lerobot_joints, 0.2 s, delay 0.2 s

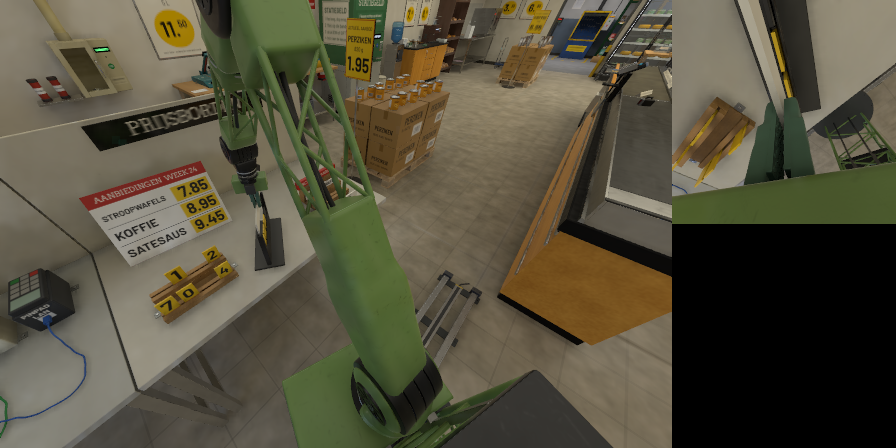R joints -11 30 114 0 36 24, 739 137 205, 0 0 -100, -22 -98 0, 4. Torso joints 716. Base. Camera 13 159 760, 64 -31 -70, -44 -90 0
{"j1.pos": -11.4, "j2.pos": 30.0, "j3.pos": 113.8, "j4.pos": 0.0, "j5.pos": 36.4, "j6.pos": 24.0, "grip.pos": 4, "t1.pos": 715.7, "forward.pos": 0.0, "left.pos": 0.0, "turn_left.pos": 0.0}

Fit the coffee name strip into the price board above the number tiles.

{"j1.pos": -11.5, "j2.pos": 31.7, "j3.pos": 115.1, "j4.pos": -0.5, "j5.pos": 33.1, "j6.pos": 24.5, "grip.pos": 0, "t1.pos": 715.7, "forward.pos": 0.0, "left.pos": 0.0, "turn_left.pos": 0.0}
